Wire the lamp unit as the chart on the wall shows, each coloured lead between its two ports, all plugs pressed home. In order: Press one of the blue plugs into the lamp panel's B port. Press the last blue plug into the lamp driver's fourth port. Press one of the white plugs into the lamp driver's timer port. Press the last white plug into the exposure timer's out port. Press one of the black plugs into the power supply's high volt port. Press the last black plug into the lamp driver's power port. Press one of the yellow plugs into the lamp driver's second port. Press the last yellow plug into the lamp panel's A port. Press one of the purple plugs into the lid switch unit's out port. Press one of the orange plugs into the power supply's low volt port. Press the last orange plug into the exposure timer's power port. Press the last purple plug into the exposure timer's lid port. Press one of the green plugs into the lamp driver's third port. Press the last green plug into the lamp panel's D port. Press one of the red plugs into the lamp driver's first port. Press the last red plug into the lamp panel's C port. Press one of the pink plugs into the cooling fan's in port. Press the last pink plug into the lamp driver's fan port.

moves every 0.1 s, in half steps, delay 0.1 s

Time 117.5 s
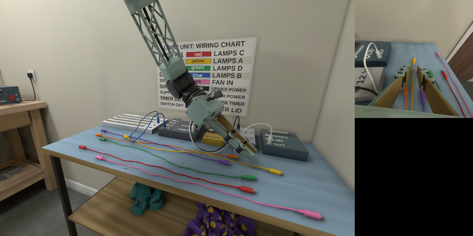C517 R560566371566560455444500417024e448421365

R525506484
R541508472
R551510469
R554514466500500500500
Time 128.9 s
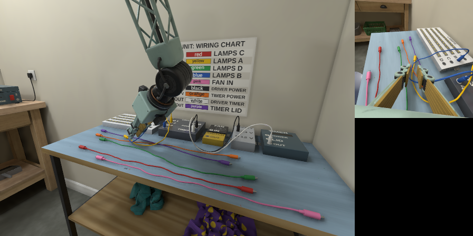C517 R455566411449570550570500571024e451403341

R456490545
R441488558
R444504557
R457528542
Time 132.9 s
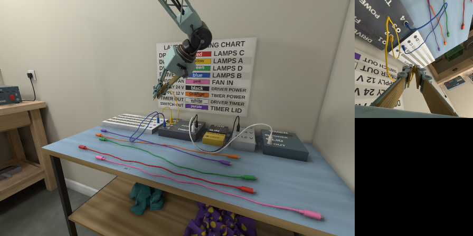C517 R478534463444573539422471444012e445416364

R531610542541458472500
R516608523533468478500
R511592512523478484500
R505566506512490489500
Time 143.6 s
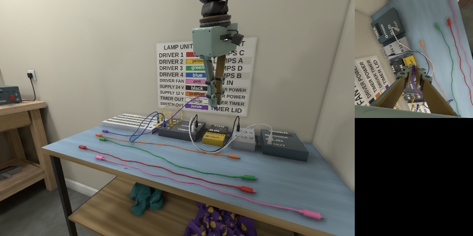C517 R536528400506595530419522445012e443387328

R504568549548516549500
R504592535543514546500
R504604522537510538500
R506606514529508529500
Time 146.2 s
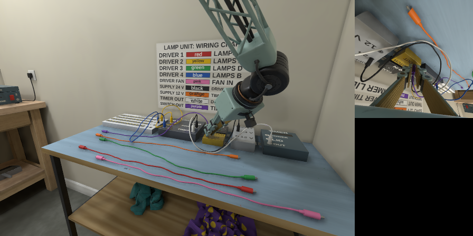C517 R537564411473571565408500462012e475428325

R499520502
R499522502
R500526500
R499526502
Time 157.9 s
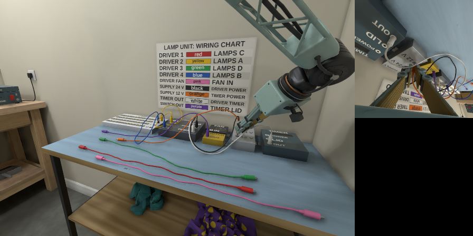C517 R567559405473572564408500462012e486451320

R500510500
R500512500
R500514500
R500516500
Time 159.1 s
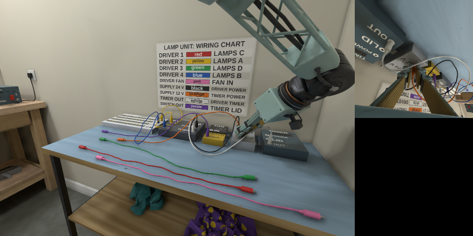C517 R567563405473571565408500462012e487455319

R502502501500500500500
R500502500498500499500
hold
hold
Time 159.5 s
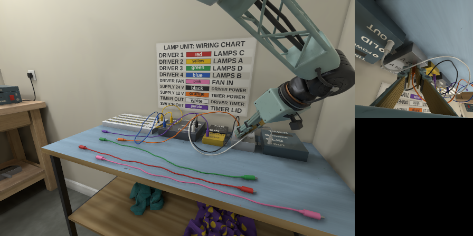C517 R567563405474571565408501462012e487454319

hold
hold
R500500500500500500500
hold
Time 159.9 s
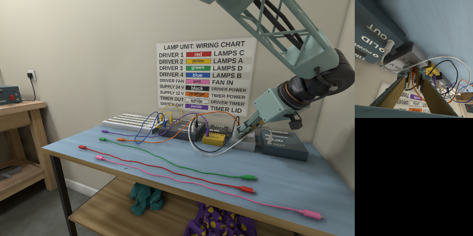C517 R567563405474571565408500462012e487454319

hold
hold
R500500500500500500511
hold
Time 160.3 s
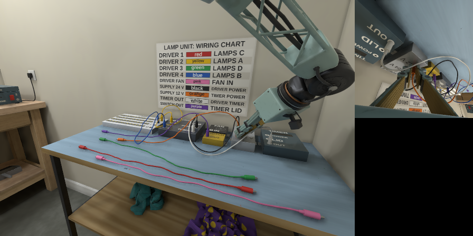C517 R567563405474571565408500462012e487453319

hold
hold
hold
R505490491498500499500
R509476476496500501500
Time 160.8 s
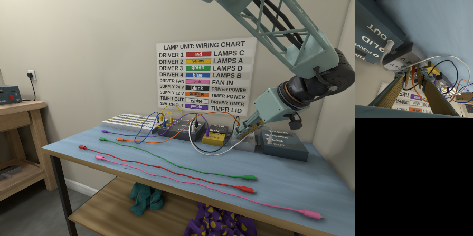C517 R567563405474571565407500462023e487453319

R515448463495502503500
R515424456494506505500
R503400468488514513500
R489386488479524521500
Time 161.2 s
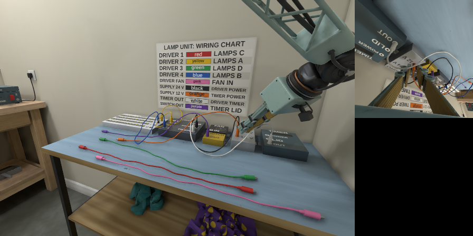C517 R570551397474573563406497466023e485444315

R460392509471532527500
R432408520466538530500
R408436523466540532500
R388462526464540529500
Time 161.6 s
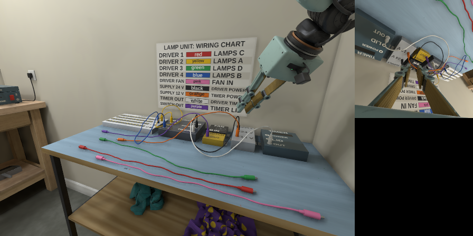C517 R560530399475579556404474493023e473421319

R376484524465540527500
R369494526466540525500
R370502523466542525500
R368504524466542523500
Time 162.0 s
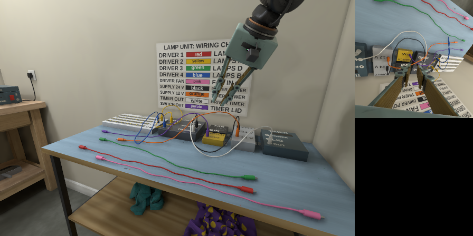C517 R535527404476586545414460530023e456399326

R366502523467542522500
R366502523465542521500
R367502522465542519500
R369502520466542517500
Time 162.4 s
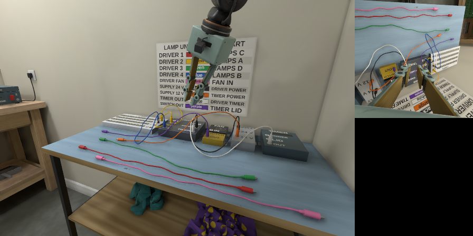C517 R508527408476591534435459564023e439385333

R367502520468544518500
R367506520466546515500
R370514518467548513500
R376522518466550511500
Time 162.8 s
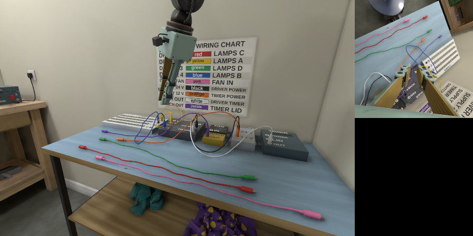C517 R481529412476595522466471589023e423375340

R387534515466550511500
R402544513466550509500
R420548510469546508500
R446540507477534506500
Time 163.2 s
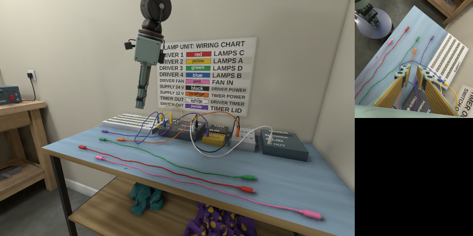C517 R458536415477597508503492600023e414375349

R470528504487520502500
R487512500493508502500
hold
R500500500
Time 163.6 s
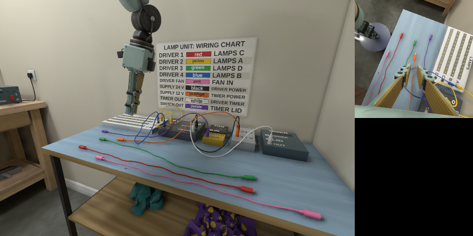C517 R453541416476597502517502599023e413377353

R498500499502500501500
R500500500
hold
R496502501
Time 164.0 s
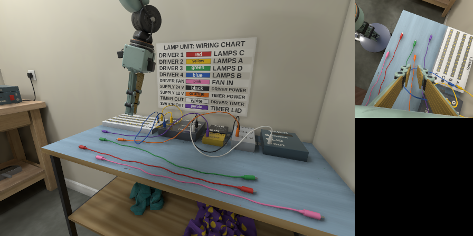C517 R453541416476597503517501599023e413377353

R480504503501500502500
R463510506502500507500
R447524510502500513500
R447544512504500522500
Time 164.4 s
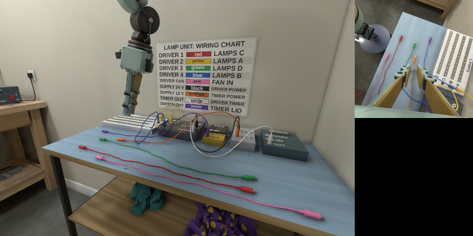C517 R447542416473596504517501599023e413377354

R465568506506500531500
R485582502508500538500
R498588499507500540500
R502582499508500538500
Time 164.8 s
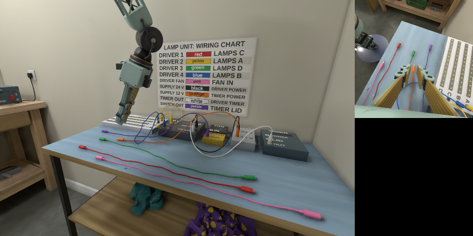C517 R441556418454589506516502599023e428394361

R502568499508502531500
R502554499507502525500
R500540500505502518500
R501528498505502512500
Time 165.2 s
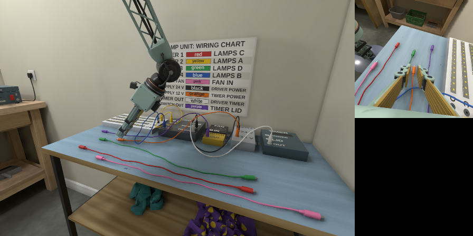C517 R441569417437577509515501599023e442411364

R500512500
hold
hold
R500500500500500500477
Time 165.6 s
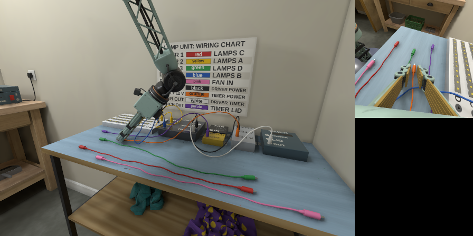C517 R441572417434574510516500599023e444414364

hold
hold
hold
hold
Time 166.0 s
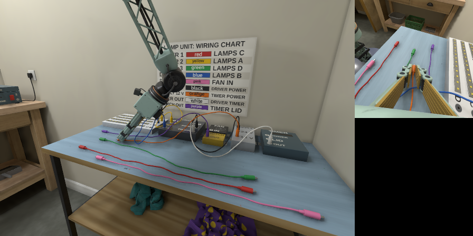C517 R441572417434574510516500599013e444414364

hold
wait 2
R501480498499500498500
R500460492499500496500
R503450468497500482500
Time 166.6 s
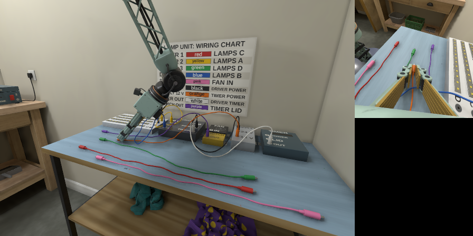C517 R441570417434575510516501599012e442410363

R506454445494498469500
R507460419494498463500
R515470392491498460500
R535474381491498460500
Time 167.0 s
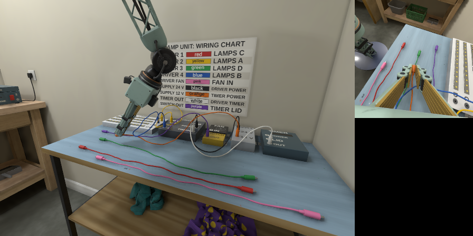C517 R442561404451587510517498599012e430388351

R562466393490496462500
R586458419489496468500
R607452441488498471500
R616450459489498474500
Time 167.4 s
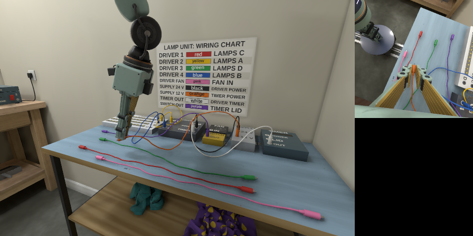C517 R456554384473596507516497599012e424375337

R622448469491498474500
R622450475493498475500
R623450478493500473500
R625452485493500473500
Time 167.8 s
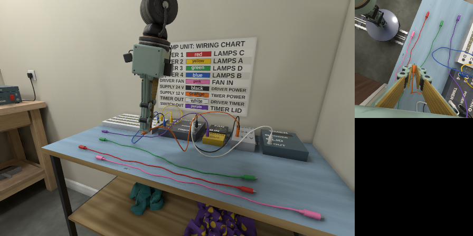C517 R481543377488599503515499599012e424372331

R629456492495500474500
R633464501495500474500
R635470510495500474500
R632474520495500474500
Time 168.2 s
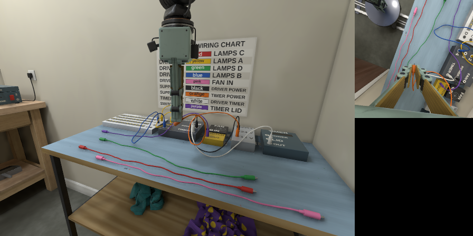C517 R508534376503600500515499599012e428374329

R632480526496500472500
R633482530496500472500
R634482533498498472500
R634482533498498472500
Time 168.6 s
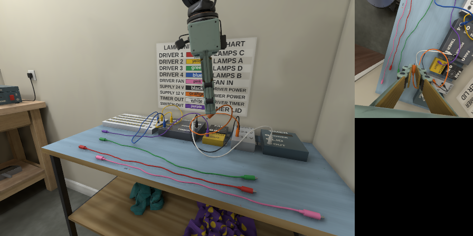C517 R534529381518598497514500599012e436382334

R635482531498500472500
R634484535498500472500
R632486539498500470500
R628492548497498468500
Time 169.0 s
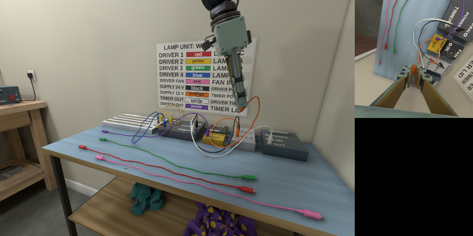C517 R561525388531595495514501599012e445395339

R621496562496498463500
R609512578495500459500
R588534590494500455500
R565562584494498455500
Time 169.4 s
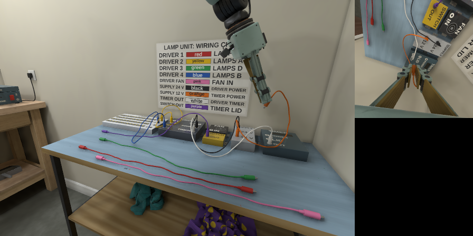C517 R585526401549587492514501599012e452411350

R542588562495498459500
R526604541496498463500
R515608527498496470500
R507598519500498479500
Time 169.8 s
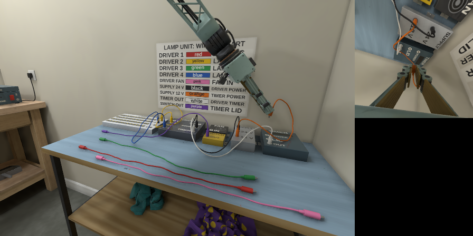C517 R593544413568572489514501599012e454425362

R501574511499498489500
R499550504499498496500
R498522499
hold
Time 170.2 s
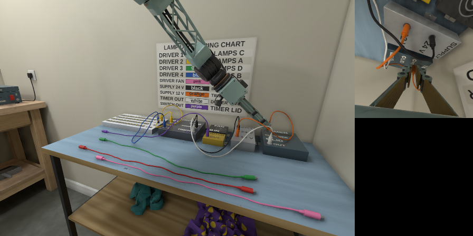C517 R593557415574567490513501599012e455432365

hold
R500500500
hold
R500504500
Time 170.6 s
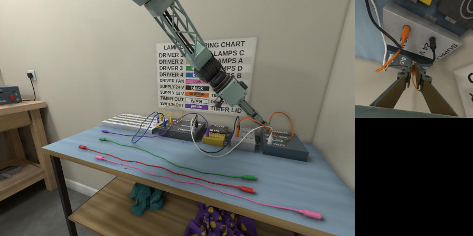C517 R594558415573567490513501599012e455432365

R500508500
R500510500501502498500
R500512500
R500512500
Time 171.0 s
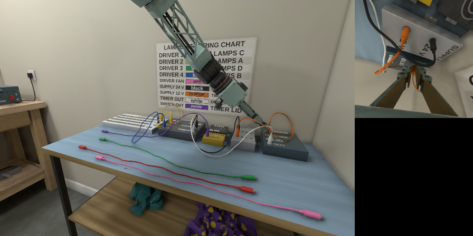C517 R594559415574567490514500599012e455434365

R501512498
R501514498
R501518498
R500520500
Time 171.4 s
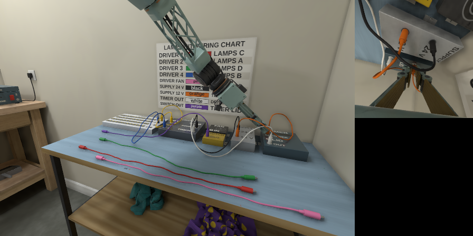C517 R594561415574566490514500599012e456435366

R500522500
R501526498
R501528498
R501524498
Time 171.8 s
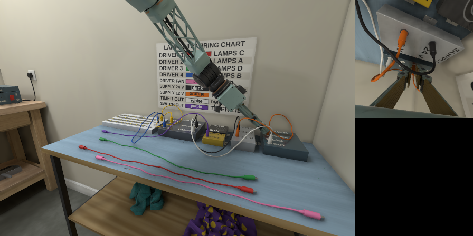C517 R594562415575565489514500599013e456436366

R501524498
R501526498
hold
hold
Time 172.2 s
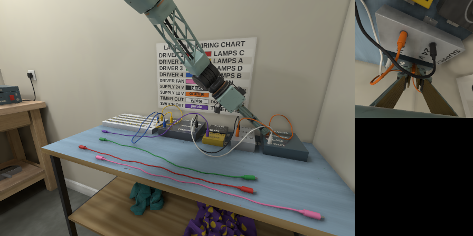C517 R594562415576565489514500599012e456436367

R501512498
R501502498
R501500498
R501500498
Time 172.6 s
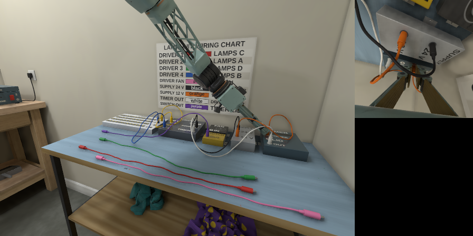C517 R594562415573567489514501599012e456435366

hold
R500500500499500502500
hold
hold
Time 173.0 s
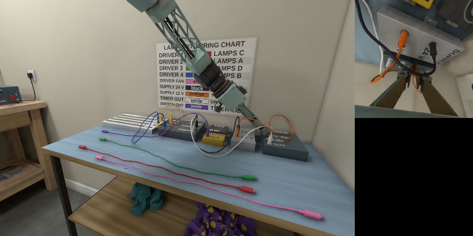C517 R594562415573568490514501599012e456435366

R500500500500500500511
R500500500499502504500
hold
hold
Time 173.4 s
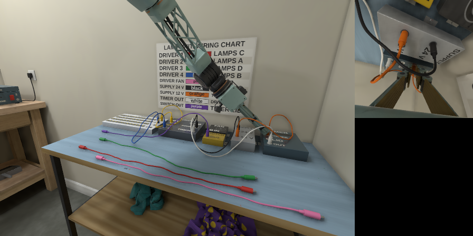C517 R594562415573567490514500599023e456435366

R498498499
R485486502
R470470504
R452446507501500502500
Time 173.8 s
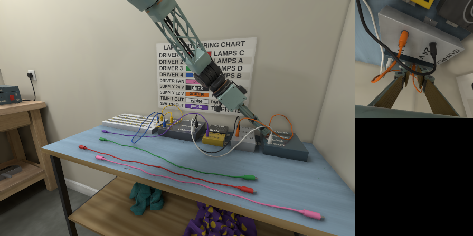C517 R592561415574567490513500599024e454432366

R446428507502500509500
R455414504504502516500
R468410503508504523500
R470414502508504529500
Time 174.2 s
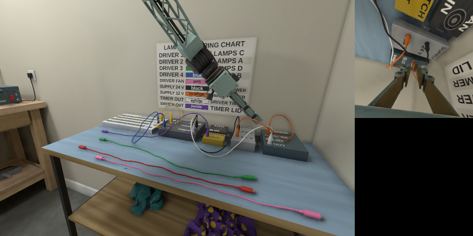C517 R582545416570571492513498599024e447416362

R460422503509502532500
R450430506511502532500
R427444508513502535500
R396462513512502539500
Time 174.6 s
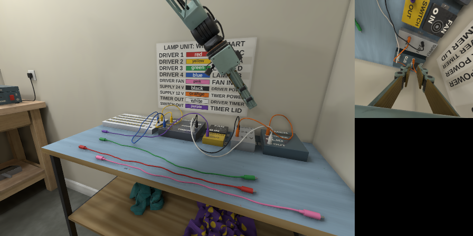C517 R573530417555584496516494599024e443404355

R374480517512504539500
R368494518510504538500
R366502515510502538500
R368502516510502536500
